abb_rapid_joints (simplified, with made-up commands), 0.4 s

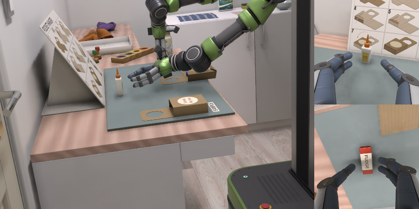R joints -16 7 78 -38 -100 -71, 481 -178 50, 0 0 -100, 9 100 0, 52, tips 0 -35 146, 12 34 147, -12 34 147. L joints -7 2 55 125 -34 -37, 619 135 61, 96 10 -24, 10 -99 0, 66, tips 0 42 145, 12 -41 147, -12 -41 146. Torso joints 765. Base. Camera 682 1694 489, -8 -94 -32, -99 12 -10
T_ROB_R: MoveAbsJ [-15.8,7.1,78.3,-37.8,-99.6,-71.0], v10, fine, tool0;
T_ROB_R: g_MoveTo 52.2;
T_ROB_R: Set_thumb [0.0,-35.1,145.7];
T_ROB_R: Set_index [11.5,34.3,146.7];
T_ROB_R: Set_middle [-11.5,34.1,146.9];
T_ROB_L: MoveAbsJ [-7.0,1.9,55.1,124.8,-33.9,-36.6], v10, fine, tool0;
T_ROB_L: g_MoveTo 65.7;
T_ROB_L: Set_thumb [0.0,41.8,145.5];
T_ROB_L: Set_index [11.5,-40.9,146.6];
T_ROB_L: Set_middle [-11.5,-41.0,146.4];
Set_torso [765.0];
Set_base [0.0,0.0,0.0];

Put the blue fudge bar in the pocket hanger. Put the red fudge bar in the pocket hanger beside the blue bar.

T_ROB_R: MoveAbsJ [-15.9,7.9,73.2,-37.4,-96.3,-68.3], v60, fine, tool0;
T_ROB_R: g_MoveTo 35.6;
T_ROB_R: Set_thumb [0.0,-26.4,145.7];
T_ROB_R: Set_index [11.5,25.7,146.7];
T_ROB_R: Set_middle [-11.5,24.5,147.0];
T_ROB_L: MoveAbsJ [-4.9,7.2,47.4,123.2,-37.7,-37.1], v80, fine, tool0;
T_ROB_L: Set_thumb [0.0,42.1,145.5];
T_ROB_L: Set_index [11.5,-41.2,146.6];
T_ROB_L: Set_middle [-11.5,-41.4,146.3];
Set_base [0.1,-0.2,0.0];
